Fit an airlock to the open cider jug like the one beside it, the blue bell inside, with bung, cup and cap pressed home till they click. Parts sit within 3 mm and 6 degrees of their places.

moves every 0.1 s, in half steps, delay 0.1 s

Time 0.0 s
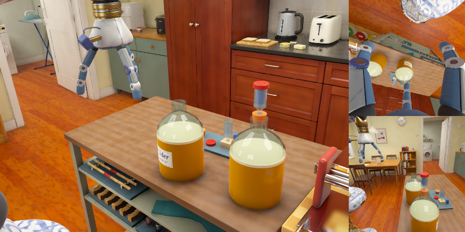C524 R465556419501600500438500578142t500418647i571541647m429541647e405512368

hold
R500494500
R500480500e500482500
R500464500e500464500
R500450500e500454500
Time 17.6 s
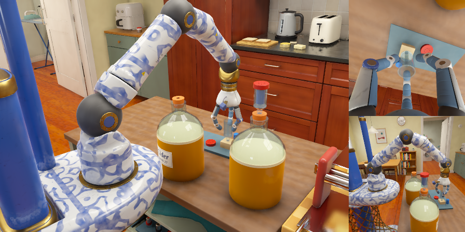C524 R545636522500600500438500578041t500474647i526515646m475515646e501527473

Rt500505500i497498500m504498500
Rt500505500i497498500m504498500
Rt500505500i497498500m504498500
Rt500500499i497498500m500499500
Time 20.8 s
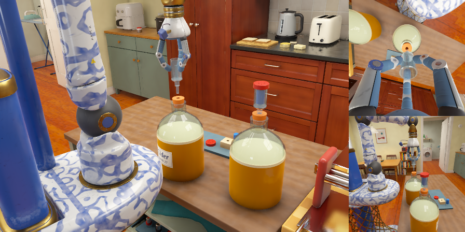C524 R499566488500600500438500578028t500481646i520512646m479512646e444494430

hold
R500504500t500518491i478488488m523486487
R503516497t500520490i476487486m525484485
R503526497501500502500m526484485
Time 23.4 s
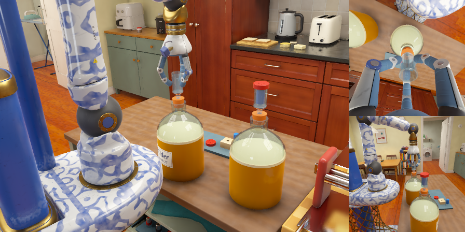C524 R499578488499600500438499578035t500477646i523513645m476513645e446494431

Rm491506501
Rt500493501i504503501m496502501
R500498500t500501501i499500501m501499501
R500486500t500503501i497498501m503498501
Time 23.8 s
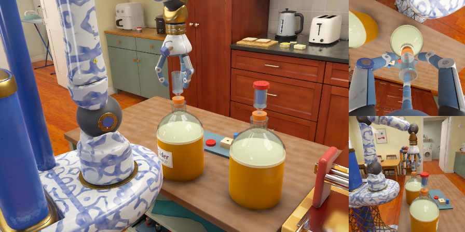C524 R499578488499600500438499578056t500464647i531518646m469518646e446494431

R500468500t500502500i497498500m503498500
R500452500t500512496i485492495m515491495
R503442501t500504499i496498499m504497499
R515450509t500499501i502501501m498501501
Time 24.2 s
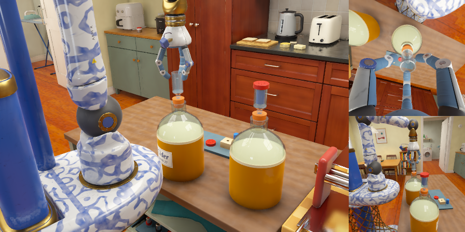C524 R499569488499600500438499578035t500473645i521513644m478513645e445494430

R529464520500504500500
R552484538500508500500t500497501
R568496551500512500500
R581518558500516500500
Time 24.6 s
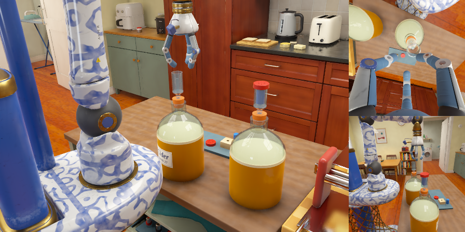C524 R509564495499600500442499581048t500468647i527516647m472516647e454494437

R583540559499518498500
R578560557499520498500
R571572552501522497500
R562582547502524499500
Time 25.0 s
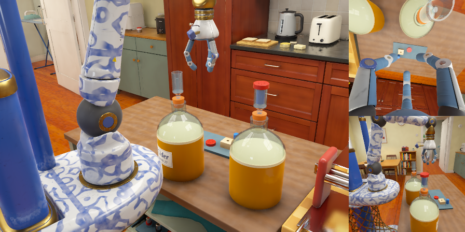C524 R525574507499600499454500589048t500468647i528516647m472516647e471499449

R559588544501526497500
R558594542501526497500
R552596538501524497500
R548600534501524497500
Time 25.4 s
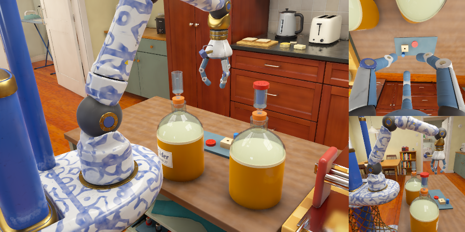C524 R537593516499600499470501595048t500468647i528516647m472516647e485508460

R545600533501524497500
R542602532501520497500
R540606531502518499500
R536608528502518499500
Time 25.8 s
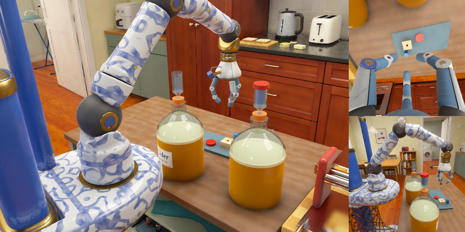C524 R546614522499600499485501599048t500468647i528516647m472516647e495519469

R536606526501514497500
R532602523501508497500
R529594520
R522574514
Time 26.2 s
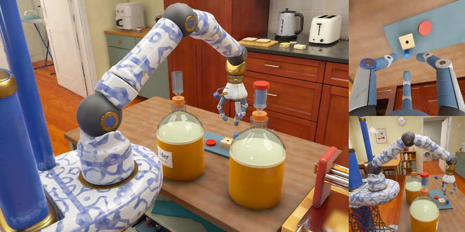C524 R553635527499600499492501600048t500468647i528516647m472516647e504534477

R514552511
R506526504
R501508502
R500500500
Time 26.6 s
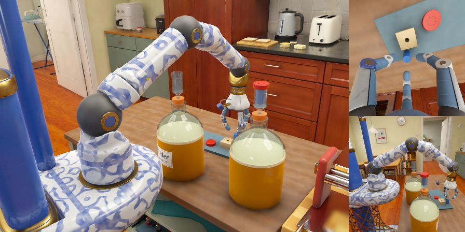C524 R555642529500600499492501600048t500468647i528516647m472516647e506539479

hold
R500500500t500502500i498499500m503499500
R500512500502502499500t500505500i496498500m505497500
R500524500i496498500
R500528500t500505500i496497500m505497500
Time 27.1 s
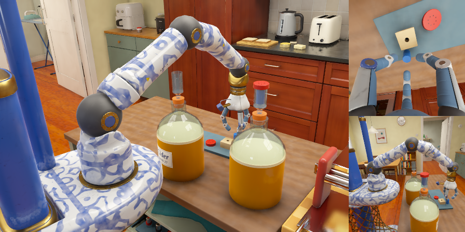C524 R555644529500600500492500600042t500471647i525515647m475514647e506540480

R500524500t500505500i496497500m505497500
R500514500t500505500i496497500m505497500
Rt500505500i495498500m505497500
Rt500505500i495498500m505497500
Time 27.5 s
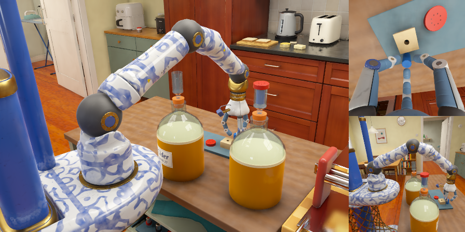C524 R555648529500600500492500600030t500477647i521512647m481511647e507542480

Rt500505500i495498500m505497500
Rt500505500i495497500m505497500
Rt500505500i495497500m505497500
Rt500501500i499499500m502499499
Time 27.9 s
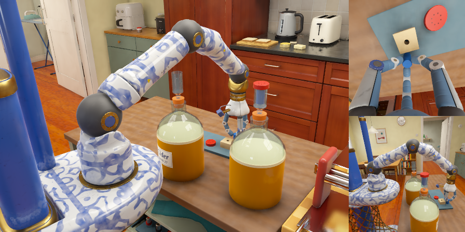C524 R555648529500600500492500600019t500483647i516509647m486508648e507542480

Rt500504498i494496497m507496496
Rt500508495i489493493m512493492
Rt500511494i486492491m514492491
R500498500t500510495i487493493m512493493
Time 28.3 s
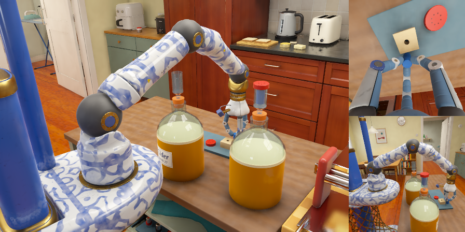C524 R555648529500600500492500600016t500484646i515508646m487507646e507542480

R500486500t500508497i490495495m509495495
R497468499t500506497i492496496m508496496
R494440496t500506498i493496497m507496497
R490418493t500505498
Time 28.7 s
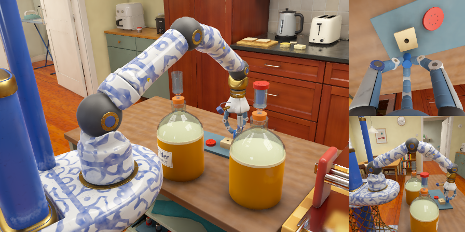C524 R555641529500600500492500600017t500484646i515509646m487507646e505538479

R484402488i494496497m506497497
R477396482i494497497
R468394477m506497497
R464396474t500504498
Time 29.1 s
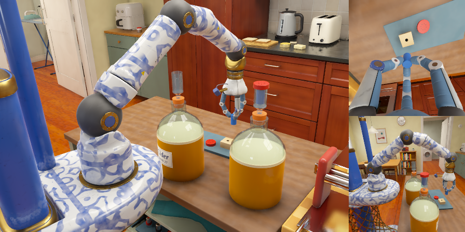C524 R550620525501600501492499600017t500483646i515509646m487508646e498524472

R461398471m505497498
R458400468i495497498
R455402467
R452404465
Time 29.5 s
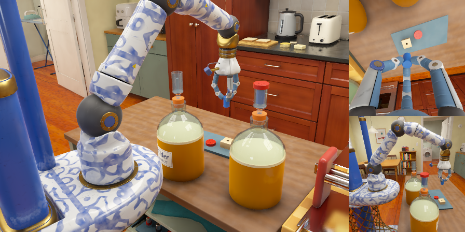C524 R541600519501600501492499600017t500483646i515509646m486508647e488511463

R448406462
R445410461
R443412460
R440416459
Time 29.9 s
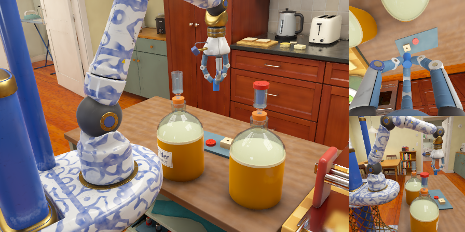C524 R530581511501600501493499600017t500483646i515509646m486508647e475501453

R437418456
R433422453
R430428450
R427436449
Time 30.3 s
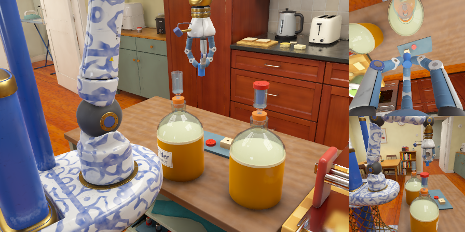C524 R516565501501600501493499600017t500483646i515509646m486508647e461496442

R426450447
R427466449
R442484458
R458496470
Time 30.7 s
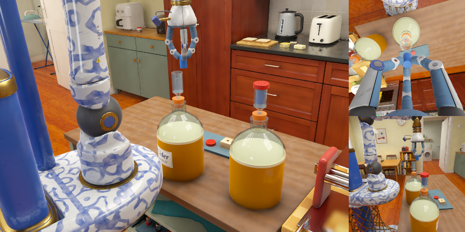C524 R501557491501600501493499600017t500483646i515509646m486508647e447494431

R478502486
hold
R500500500498500501500i495496498
hold
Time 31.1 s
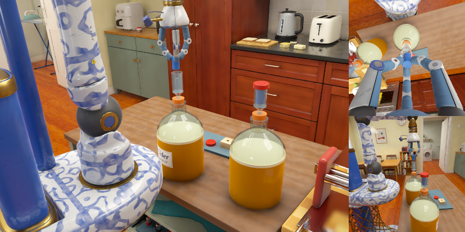C524 R499558489500600500493500600017t500483646i515509646m486508647e445494429

R500502500
R501510497
R503520497
R504530498
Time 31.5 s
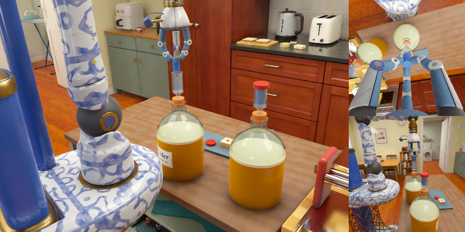C524 R499560489500600500493500600017t500483646i516509647m486508647e445494429

R502536499
R500534500
R500524500
hold
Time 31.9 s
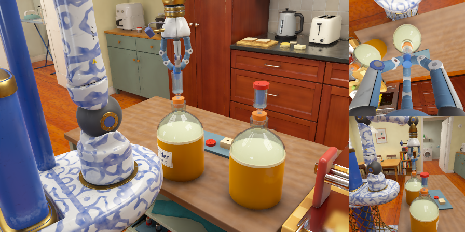C524 R499567489500600500493500600017t500483646i516509647m486508647e445494430

hold
hold
Rt500502499i497498498m503498499
R500498500t500501500i499500500m501500500
Rt500499500i501500500m499500500
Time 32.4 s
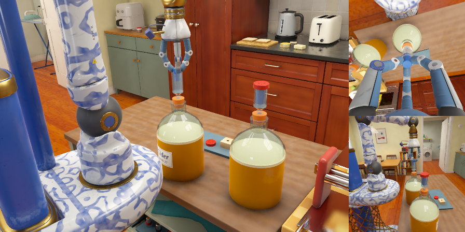C524 R499567489500600500493500600018t500483646i516509647m486508647e445494430

Rt500498500i502501500m499501500
Rt500498500i502501500m498501500
Rt500497500i502501500m497502500
Rt500492500i506504500m492505500
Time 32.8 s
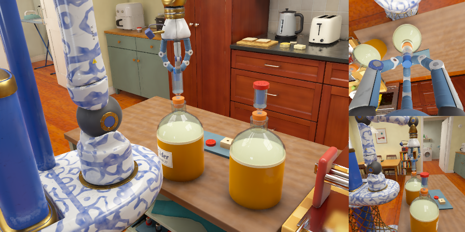C524 R499567489500600500493500600022t500481647i518510647m485509647e445494430

Rt500487500i511506500m488507500
Rt500484500i514508500m485509500
Rt500484500i514508500m485509500
Rt500490500
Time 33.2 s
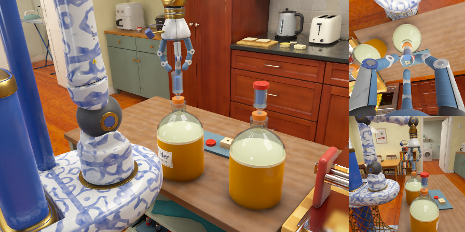C524 R499567489500600500493500600051t500466647i529516647m472516647e445494430

hold
hold
R506490508
R515482520
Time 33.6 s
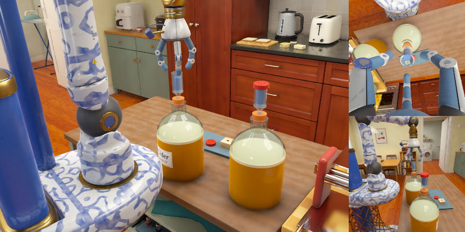C524 R499566489500600500493500600067t500458647i536520647m464521647e446494430

R530484539
R542496556500502500500
R552522567
R556546572502504499500
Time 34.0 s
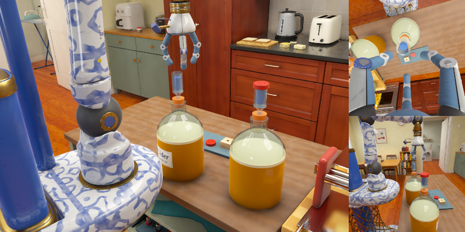C524 R506564498500600500493500600068t500458647i536521647m464521647e456495439

R553568571502504499500
R549580566502504499500
R544590559502504499500
R539596553502504499500
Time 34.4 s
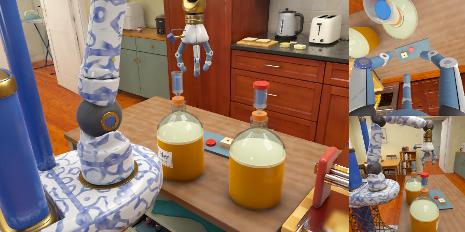C524 R517578512499600499496501600068t500458647i536521647m464521647e470500452

R535600544501504497500
R530604539501504497500
R526606534502504499500
R522608530502506499500
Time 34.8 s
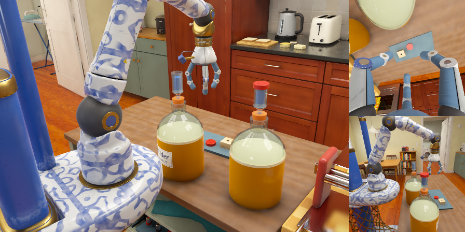C524 R524599521499600499499501600068t500458647i536521647m464521647e481507463

R519610524
R516612521501504497500
R513614518e531550550
R510612513502502499500e529552546
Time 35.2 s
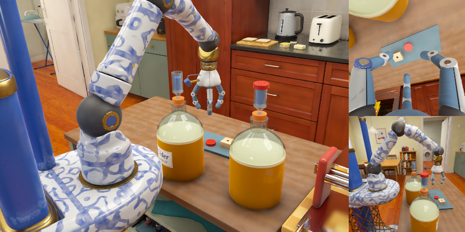C524 R528623527500600499502501600068t500458647i536521647m464521647e489518473

R506608508502502499500
R503598503
R503576501
R500550500
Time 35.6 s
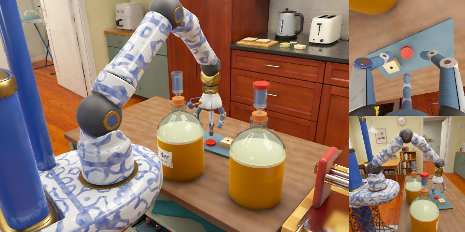C524 R529644528499600499503501600068t500458647i536521647m464521647e495528481

R500524500
hold
hold
hold
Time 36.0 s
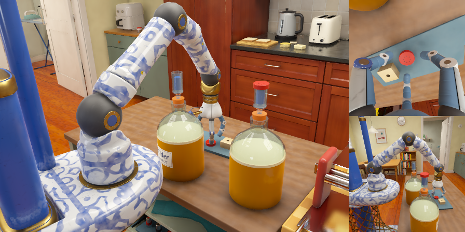C524 R529649528500600500503500600068t500458647i536521647m464521647e496530482

R500500500
R500502500t500503500i497499500m503498500
R500514500t500505500i495498500m505497500
R500524500t500505500
R500528500t500505500i495497500m505497500
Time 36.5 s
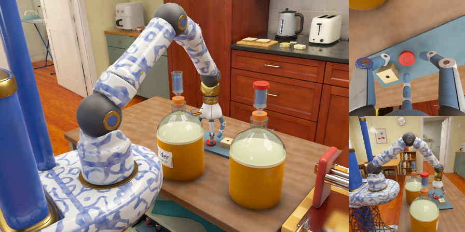C524 R529651528500600500503500600060t500462647i533519647m467519647e496531483

R499522498t500505500i495497500m505497500
R499512498t500505500i495497500m505497500
Rt500505500i495497500m505497500
Rt500505500i495497500m505497500
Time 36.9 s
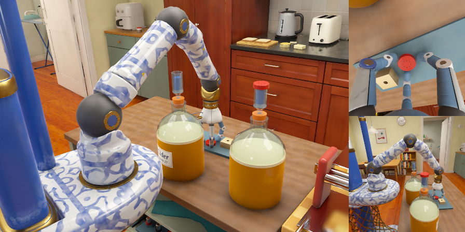C524 R529654528500600500503500600047t500468647i527516647m472516647e497533483

Rt500505500i495497500m505497500
Rt500505500i495497500m505497500
Rt500505500i495497500m505497500
Rt500504498i494496497m506496497
R500502500t500513494i483490491m518490491
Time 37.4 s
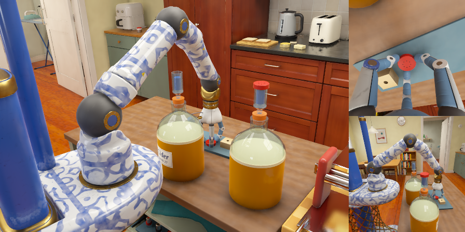C524 R529654528500600500503500600038t500473647i523514648m476514648e497533483

Rt500521490i473484484m527484484
Rt500524489i471484482m529483482
R500496500t500523489
R500482500m529484483
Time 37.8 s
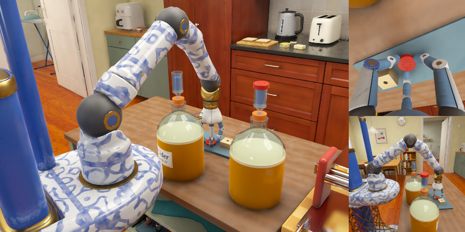C524 R529655528500600500503500600035t500475646i522512646m477513646e497533483

R500462500
R499432498
R497408499
R496392495
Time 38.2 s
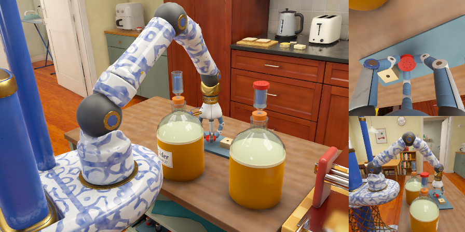C524 R529645528500600500503500600035t500475646i522512646m477513646e494526479

R494384492
R492384488
R489384485
R485386480
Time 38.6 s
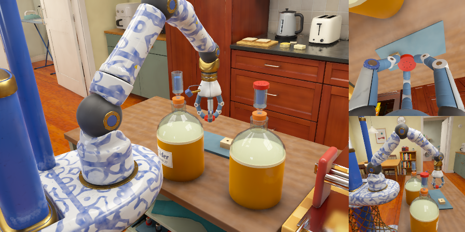C524 R528621526500600500503500600035t500475646i522512646m477513646e486514470

R481386476
R479388472
R476390467
R472394462
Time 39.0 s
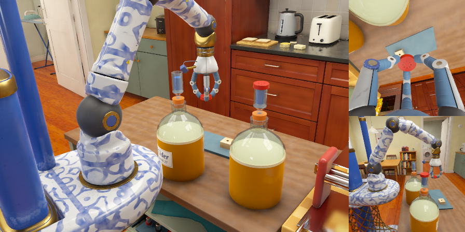C524 R523597521500600500503500600034t500475646i522512646m477513646e477504459

R465396456
R460402450
R455408443
R449416435
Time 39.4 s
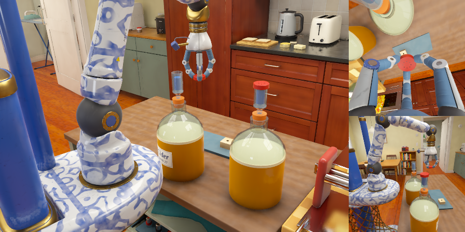C524 R516576511500600500503500600034t500475646i522512646m477513646e465497447

R444430428
R443450425
R443470427
R454490440498500501500
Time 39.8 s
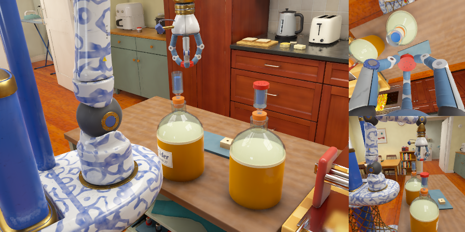C524 R504564497500600501503499600034t500475646i522512646m477513646e450494433

R469504459i471485483m530485483
R485506480
hold
hold
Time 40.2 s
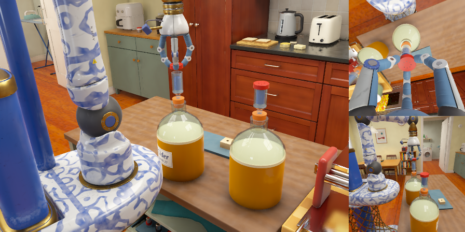C524 R498564489500600500503500600034t500475646i522513646m478513646e445494429

hold
R503512497t500524488i467483479m533482479
R504522494498500501500t500525487i466483478m533482478
R503522497
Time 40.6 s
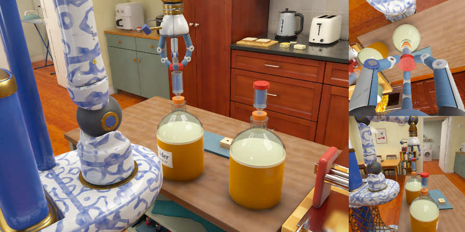C524 R498565489500600500503500600034t500476646i522513646m478513646e445494429

R502518499m534482478
R500516500
R500514500
R501516502
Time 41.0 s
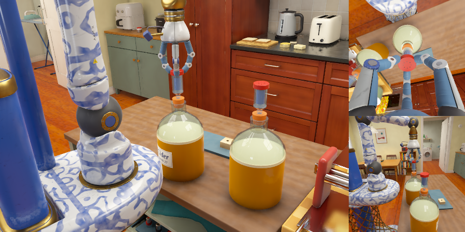C524 R499569489500600499503501600034t500476645i522513646m478513646e446494430

R501518502
R503524501
R503528501i468481478m533481478
R503526501
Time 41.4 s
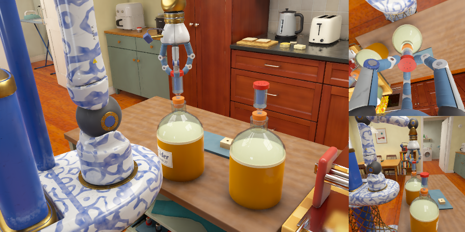C524 R499570489500600500503500600034t500476645i522513645m478513645e446494430

hold
R503524501
hold
R503522501t500519492i474486487m525486487
R500510500t500507498i490495497m509495497
R500500500t500499500i500500501m500500501
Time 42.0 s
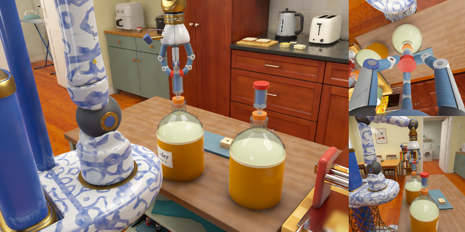C524 R499571489500600500503500600034t500475645i522512645m478513645e446494430

R500500500t500499500i501500500m499500500
Rt500499500i501501500m499500500
Rt500499499i501501499m499501499
Rt500494500i504503500m496503500
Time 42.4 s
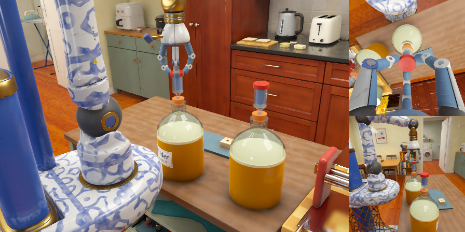C524 R499570489500600499503501600039t500473646i525513646m476514646e446494430

Rt500486501i511507501m488507501
Rt500487501i511507501m488507501
Rm492505501
hold
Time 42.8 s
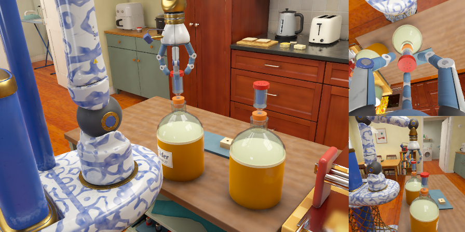C524 R499570489500600499503501600063t500460646i534519646m466520646e446494430

R502494499t500497500i504502500m497502500
R502482499t500492500i508505500m492504500
R498472496t500486500i512507500m488507500
R491468491t500483500i515509500m485508500
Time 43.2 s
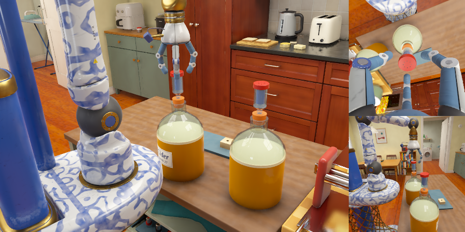C524 R499568489500600499503501600077t500454646i540523646m460523647e446494429

R479470477t500486500i512507500m488507500
R462474458
R445476441m496502500
R436480430
